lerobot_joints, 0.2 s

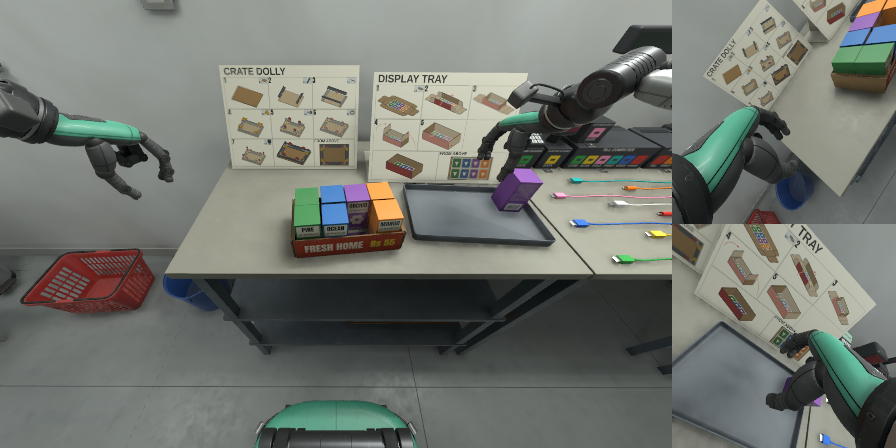R joints 124 68 -114 94 82 -56 31, 601 -357 154, -1 1 -100, 100 -2 -1, 69, tips 15 5 125, 24 88 125, 7 89 125, -10 41 66, -22 39 60. L joints 109 88 -87 113 96 -64 -1, 488 341 187, 0 0 -100, -90 44 0, 42, tips 15 -19 124, 24 -75 125, 7 -75 125, -10 -40 66, -21 -39 59. Torso joints 211. Base. Head 0 38. Camera 157 0 438, 68 0 -74, 0 -100 0
{"right_j1.pos": 124.2, "right_j2.pos": 67.5, "right_j3.pos": -113.8, "right_j4.pos": 93.9, "right_j5.pos": 81.7, "right_j6.pos": -55.9, "right_j7.pos": 31.1, "right_grip.pos": 71, "right_thumb_x.pos": 15.1, "right_thumb_y.pos": 5.0, "right_thumb_z.pos": 124.5, "right_index_x.pos": 24.0, "right_index_y.pos": 88.2, "right_index_z.pos": 125.3, "right_middle_x.pos": 6.6, "right_middle_y.pos": 89.0, "right_middle_z.pos": 125.3, "right_ring_x.pos": -10.3, "right_ring_y.pos": 40.5, "right_ring_z.pos": 65.9, "right_little_x.pos": -21.7, "right_little_y.pos": 39.4, "right_little_z.pos": 59.7, "left_j1.pos": 109.3, "left_j2.pos": 87.7, "left_j3.pos": -87.3, "left_j4.pos": 112.5, "left_j5.pos": 95.8, "left_j6.pos": -64.4, "left_j7.pos": -0.6, "left_grip.pos": 43, "left_thumb_x.pos": 14.9, "left_thumb_y.pos": -18.5, "left_thumb_z.pos": 124.2, "left_index_x.pos": 23.9, "left_index_y.pos": -75.2, "left_index_z.pos": 125.2, "left_middle_x.pos": 6.6, "left_middle_y.pos": -75.3, "left_middle_z.pos": 125.2, "left_ring_x.pos": -10.0, "left_ring_y.pos": -40.0, "left_ring_z.pos": 66.3, "left_little_x.pos": -21.4, "left_little_y.pos": -39.3, "left_little_z.pos": 59.4, "t1.pos": 210.7, "forward.pos": 0.0, "left.pos": 0.0, "turn_left.pos": 0.0, "pan.pos": 0.1, "tilt.pos": 38.0}

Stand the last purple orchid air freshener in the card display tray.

{"right_j1.pos": 121.7, "right_j2.pos": 67.7, "right_j3.pos": -112.7, "right_j4.pos": 84.3, "right_j5.pos": 86.0, "right_j6.pos": -54.0, "right_j7.pos": 21.1, "right_grip.pos": 72, "right_thumb_x.pos": 15.1, "right_thumb_y.pos": 4.8, "right_thumb_z.pos": 124.5, "right_index_x.pos": 24.0, "right_index_y.pos": 87.6, "right_index_z.pos": 125.3, "right_middle_x.pos": 6.6, "right_middle_y.pos": 88.8, "right_middle_z.pos": 125.2, "right_ring_x.pos": -10.4, "right_ring_y.pos": 40.6, "right_ring_z.pos": 65.0, "right_little_x.pos": -20.6, "right_little_y.pos": 38.8, "right_little_z.pos": 59.8, "left_j1.pos": 109.4, "left_j2.pos": 87.7, "left_j3.pos": -87.3, "left_j4.pos": 112.5, "left_j5.pos": 95.8, "left_j6.pos": -64.5, "left_j7.pos": -0.6, "left_grip.pos": 43, "left_thumb_x.pos": 15.0, "left_thumb_y.pos": -18.4, "left_thumb_z.pos": 124.2, "left_index_x.pos": 23.8, "left_index_y.pos": -75.4, "left_index_z.pos": 125.2, "left_middle_x.pos": 6.5, "left_middle_y.pos": -75.4, "left_middle_z.pos": 125.2, "left_ring_x.pos": -10.1, "left_ring_y.pos": -39.8, "left_ring_z.pos": 65.7, "left_little_x.pos": -20.8, "left_little_y.pos": -38.9, "left_little_z.pos": 59.0, "t1.pos": 210.4, "forward.pos": 0.0, "left.pos": 0.0, "turn_left.pos": 0.0, "pan.pos": 0.1, "tilt.pos": 38.0}
